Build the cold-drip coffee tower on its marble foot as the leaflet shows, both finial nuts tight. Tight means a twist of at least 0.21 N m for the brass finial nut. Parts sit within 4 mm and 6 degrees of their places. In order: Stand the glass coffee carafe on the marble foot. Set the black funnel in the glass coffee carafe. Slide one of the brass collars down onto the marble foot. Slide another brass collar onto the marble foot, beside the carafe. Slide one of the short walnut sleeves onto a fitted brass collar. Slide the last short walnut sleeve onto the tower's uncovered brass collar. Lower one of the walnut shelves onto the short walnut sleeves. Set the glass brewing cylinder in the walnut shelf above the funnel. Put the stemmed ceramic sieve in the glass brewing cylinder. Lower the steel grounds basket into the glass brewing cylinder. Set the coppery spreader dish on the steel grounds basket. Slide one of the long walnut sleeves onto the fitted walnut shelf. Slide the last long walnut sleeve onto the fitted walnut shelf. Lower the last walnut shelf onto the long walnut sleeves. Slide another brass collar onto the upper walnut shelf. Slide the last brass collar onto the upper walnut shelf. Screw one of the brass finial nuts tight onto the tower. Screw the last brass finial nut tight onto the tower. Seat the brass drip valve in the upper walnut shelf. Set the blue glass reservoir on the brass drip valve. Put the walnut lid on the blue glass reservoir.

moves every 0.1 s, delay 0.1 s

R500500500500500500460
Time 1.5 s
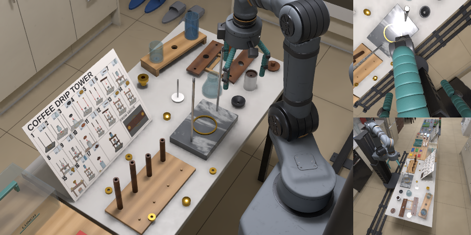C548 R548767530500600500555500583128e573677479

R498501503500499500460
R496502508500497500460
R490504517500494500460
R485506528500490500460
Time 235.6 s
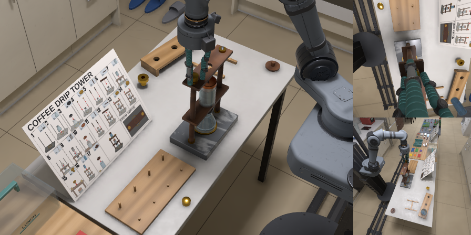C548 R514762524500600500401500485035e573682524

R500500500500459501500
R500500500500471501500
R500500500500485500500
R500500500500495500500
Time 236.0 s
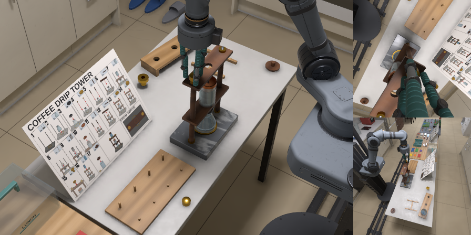C548 R514762524499600500428499431035e574683525

R500500500
R501500500500500500488
hold
hold
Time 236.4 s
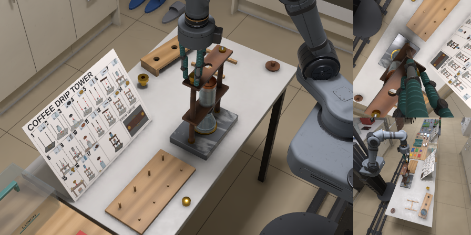C548 R515762523500600500431500428035e574683525

hold
hold
R500500500
R500500500500501500494
hold
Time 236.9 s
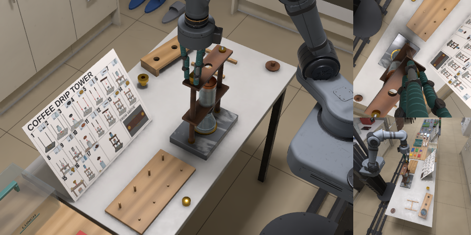C548 R514762523500600500431500428027e574683525

R500500500500500500500
hold
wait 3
R500500500500522500500
R500500500500545500500
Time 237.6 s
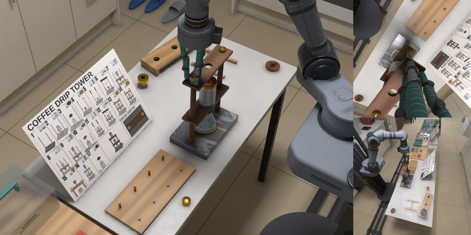C548 R514762523500600500428500431027e574683525

R500500500500553499500
R500500500499553499500
R500500500499553500500
R500500500500553500500
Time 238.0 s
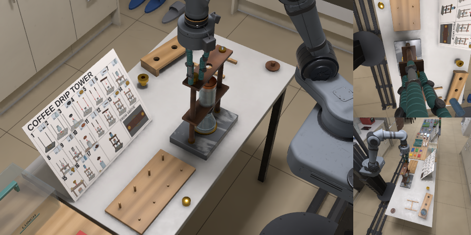C548 R514762523500600500400500503027e574682524

R500500500499554500500
R500499500499554500500e500502503
R500499500499553500500
R500499500499553500500
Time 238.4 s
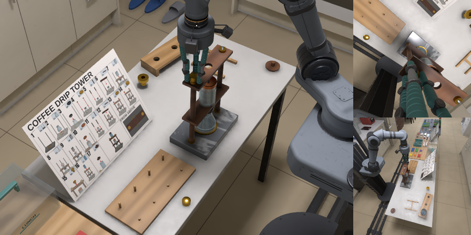C548 R514762523500600500433500575027e574682524

R500499500500554500500
R500499500500554500500
R500499500499553500500
R500499500499553500500
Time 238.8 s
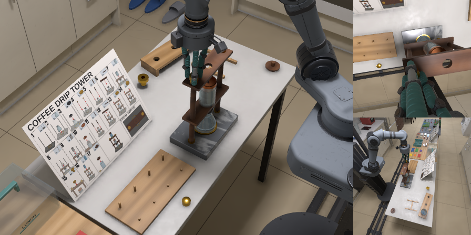C548 R514762523500600500508500600026e574682524

R500499500499554500500
R500499500500554500500
R500499500500553500500
R500499500499553500500
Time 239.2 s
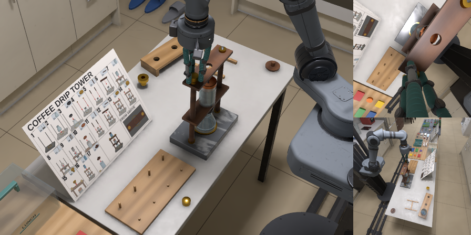C548 R514762523500600500578500563026e574682524

R500499500499554500500
R500499500500554500500e500502501
R500499500500553500500
R500499500499553500500
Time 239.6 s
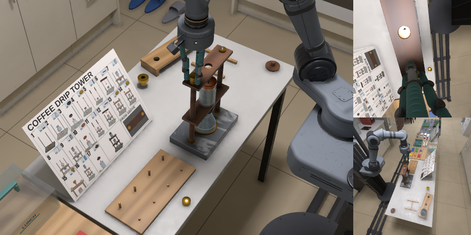C548 R514762523500600500599500487026e574681524

R500499500499553500500
R500499500500554500500
R500499500500554500500
R500499500499553500500
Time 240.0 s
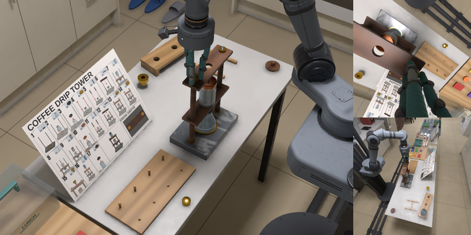C548 R514762523500600500559500419026e574681523

R500499500499553500500
R500499500499550500510
R500499500500531500508
R500499500500511500500
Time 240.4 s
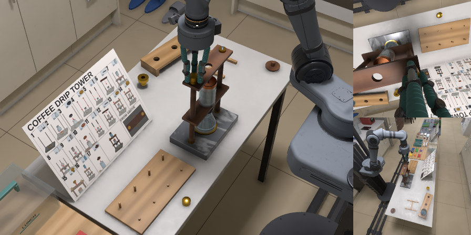C548 R514762523499600500489500401028e574680522

hold
hold
hold
R500500500500478500500
R500500500500456500500
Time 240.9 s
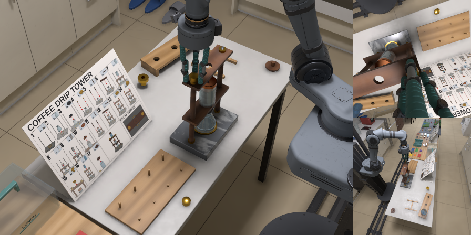C548 R514762523499600500485500401035e574680522

R500500500500449500500
R500500500500448500500
R500500500500448500500
R500500500500448500500
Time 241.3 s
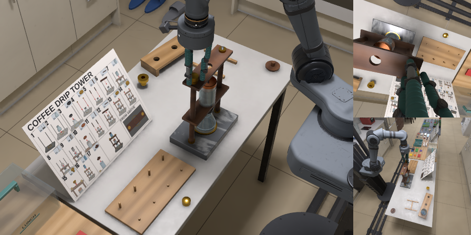C548 R514762523500600500553500415035e573681523

R500500500500449500500
R500500500500449501500
R500500500500448501500
R501500500500448500500
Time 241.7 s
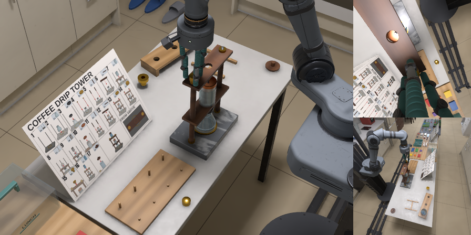C548 R514762523500600500597500477035e573681523

R500500500501449500500
R500500500500449500500
R500500500500448500500e500503504
R500500501500448500500
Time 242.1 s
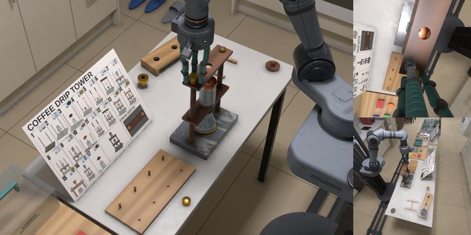C548 R514762523500600500585500553035e573681523

R500500501500448501500
R500500499500449500500
R500500499500449500500
R500500500500448500500
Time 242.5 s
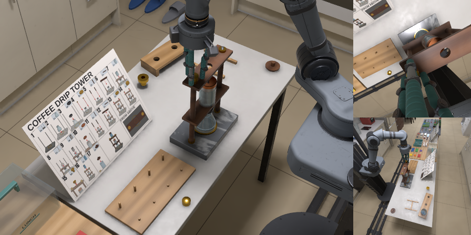C548 R515762523500600500523500597035e574682524

R500500501500448500500
R500500500500449500500
R500500500500449500500
R500500500500448500500
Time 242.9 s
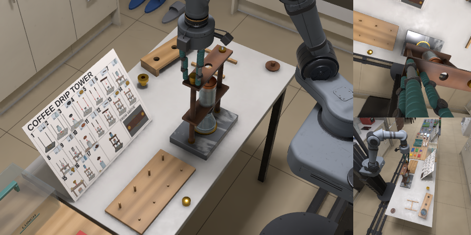C548 R514762523500600500448500585035e574682524

R500500500501448500500
R500500500501449501500
R500500500500449500500
R500500500500448500500
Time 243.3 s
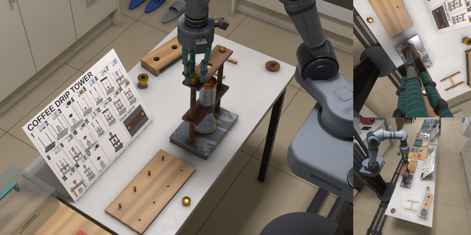C548 R514762523500600500403500523035e574682524

R499500500500448500500
R500500500500450500500
R500500500500459500500
R500500500500471500488
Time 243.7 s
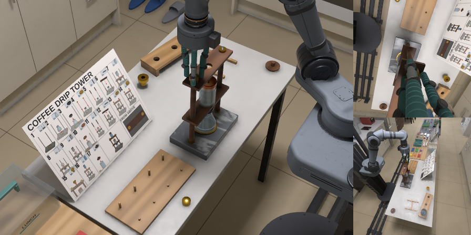C548 R514762523500600500414500449035e573682524

R500500500500485501500
R500501500
hold
hold
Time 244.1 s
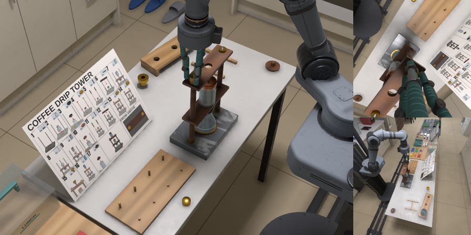C548 R514762523499600499432499427027e574682524

R500500500501500499500
R500500500501500500494
R500500500500500500500
hold
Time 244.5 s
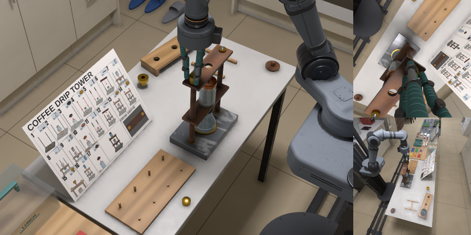C548 R514762523500600500431500427027e574682524

hold
R500500500500522500500e500503502
R500500500500545500500
R500500500499553500500
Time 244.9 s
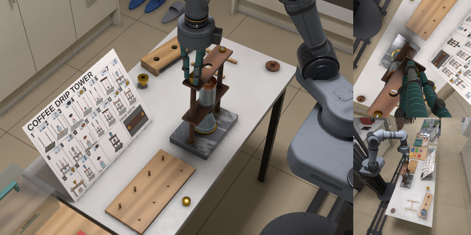C548 R514762523500600500423500437027e574683525

R500500500499554500500
R500500500499554500500
R500500500499553500500
R500500500499553500500
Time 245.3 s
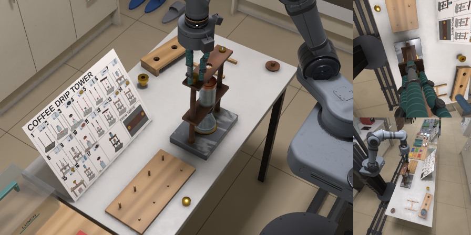C548 R514762523500600500401500513027e574682524

R500500500499554500500
R500500500499554500500
R500500500499553500500
R500500500499553500500
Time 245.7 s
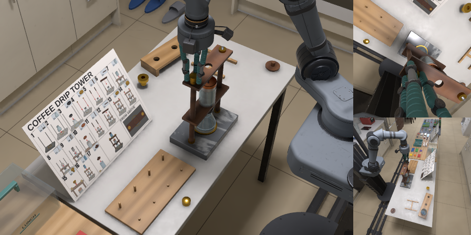C548 R514762523500600501441499581027e574682524

R500500500499554500500
R500500500499554500500e501502502
R500500500499554500500
R500500500499553500500
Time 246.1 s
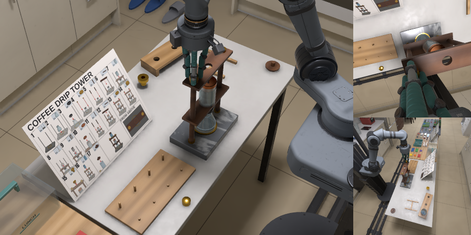C548 R514762523500600501518499598027e573682524

R500500500499553500500
R500500500499554500500
R500500500499554500500
R500500500500553500500
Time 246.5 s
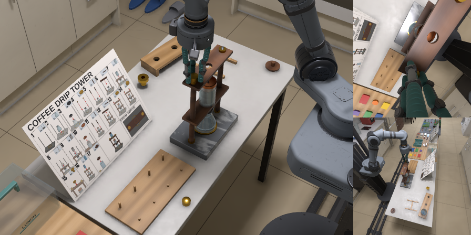C548 R514762523500600500584500555027e573682524

R500500500500553500500
R500500500500554500500
R500500500500554500500
R500500500500553500500e501501502
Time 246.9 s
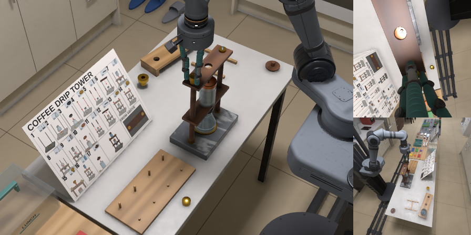C548 R514762523500600500597500477027e573681523

R500500500500553500500
R500500500500554500500
R500500500500554500500
R500500500499553500500
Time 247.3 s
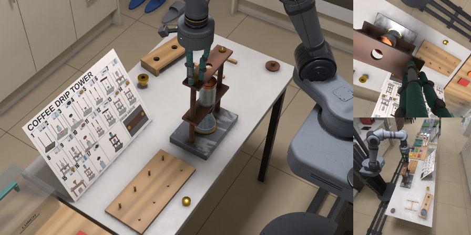C548 R514762523500600500551500414027e573681523

R500500500499550500510
R500499500500531500508
R500499500500511500500
hold
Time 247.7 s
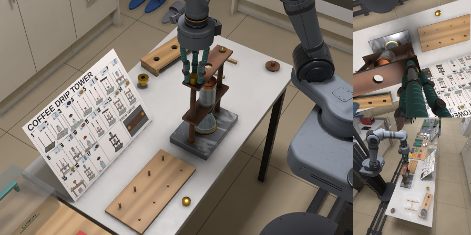C548 R514762523500600500486500401031e574681523

hold
hold
hold
R500500500500478500500
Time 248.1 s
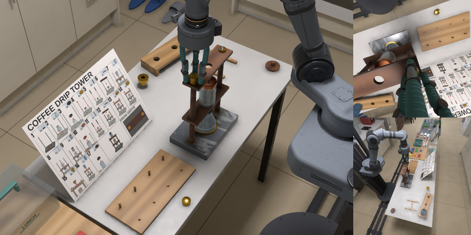C548 R514762523500600500485500401035e574681523

R500500500500456500500
R500500500500449500500
R500500500500448500500
R500501500500448500500
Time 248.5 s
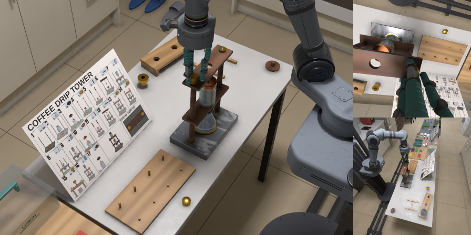C548 R514762523500600500544500410035e573681523

R500501500500448501500
R500500500500448501500
R501499500501449500500
R500500500501449500500
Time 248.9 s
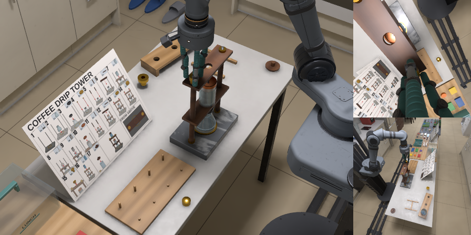C548 R514762523500600500595500468035e574681523

R499500500500448500500
R500500500500448500500
R500500500500449500500
R500500500500449500500
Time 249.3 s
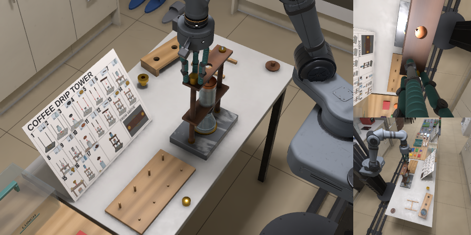C548 R514762523500600500590500545035e573681523

R500500500500448500500
R500500500500448500500e501504503
R500500500500448500500
R501500501500449500500
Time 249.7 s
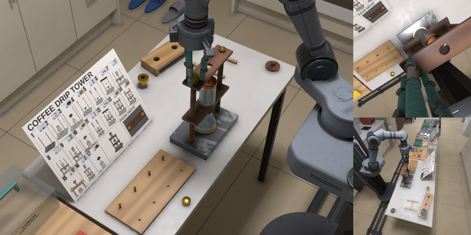C548 R514762523500600500532500595035e573682524

R500500500500449500500
R500500500500448500500
R500500500500448500500
R500500500500449500500
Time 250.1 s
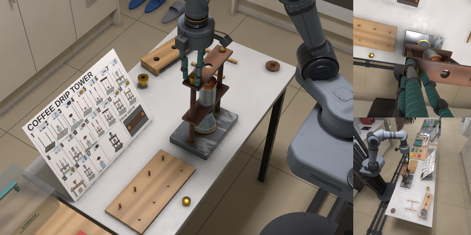C548 R514762523500600500456500590035e574682524

R500500500500449500500
R500500500500448500500
R500500500500448500500
R500500500500448501500
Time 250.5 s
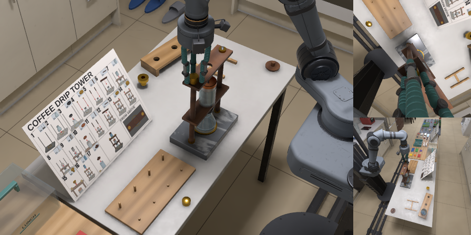C548 R514762523500600500405500532035e573682524

R500500500501448501500
R500500500501449500500
R500500500500450500500
R499500500500459500500
